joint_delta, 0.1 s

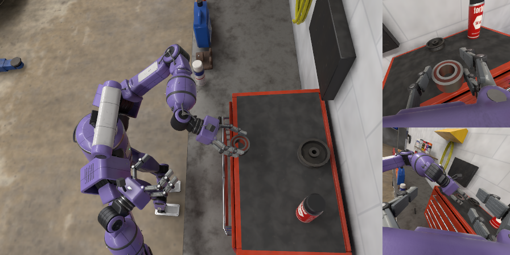R joints 49 69 48 128 -68 78 6, 346 -216 1550, 61 79 -7, 78 -59 20, 128. L joints 124 50 -72 108 54 -75 -102, 625 -96 1443, 88 -25 -40, -27 -96 -1, 76. Torso joints 523. Camera 626 -554 2542, -16 43 -89, 99 4 -16

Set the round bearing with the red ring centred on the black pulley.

R501500501500501500500500 L490470477413465548479490
